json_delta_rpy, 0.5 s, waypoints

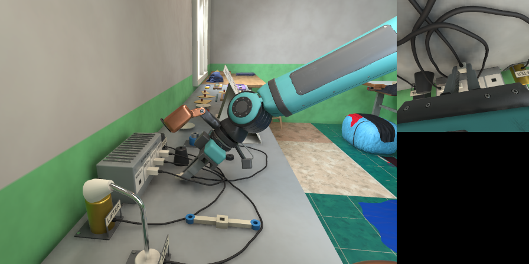R 642 -243 26, 66 -11 -74, 17 99 0, 17. Camera 651 297 325, -7 -94 -32, -100 7 0

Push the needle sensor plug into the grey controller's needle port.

{"arm": {"position": {"x": 26.4, "y": 58.5, "z": 51.3}, "rotation": {"roll": 0.0, "pitch": 0.0, "yaw": -0.7}, "grip": 0.00}}
